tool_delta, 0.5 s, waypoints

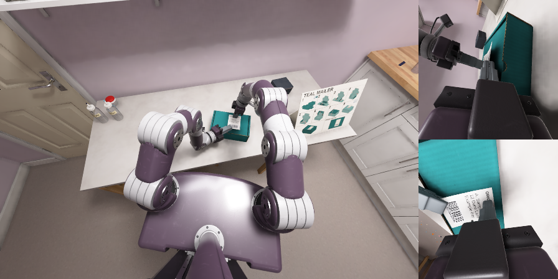R 163 751 562, -13 99 3, 18 -1 98, 0. L 119 749 473, 82 18 55, -5 97 -24, 0. Base. Camera 847, 0 89 47, 100 0 0

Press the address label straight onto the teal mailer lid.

R500500505500500500500 L500499499500500500499 B500500500
